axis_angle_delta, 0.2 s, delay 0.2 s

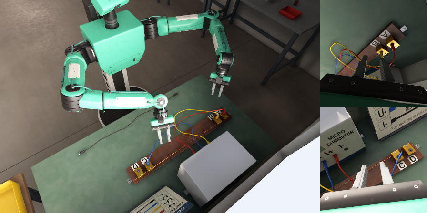R 739 -95 177, 60 -23 -76, -36 -93 0, 31. L 655 340 156, 34 -34 -88, 85 52 12, 31. Base. Camera 1062 -357 1088, -46 32 -83, 56 83 1

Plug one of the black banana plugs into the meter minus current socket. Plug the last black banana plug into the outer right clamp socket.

right position: -6.7 -8.3 0.1; rotation: 0.00 0.01 -1.00 13.8
left position: -5.7 -4.3 1.0; rotation: 0.87 0.37 -0.32 15.7
base: 0.0 0.0 0.0
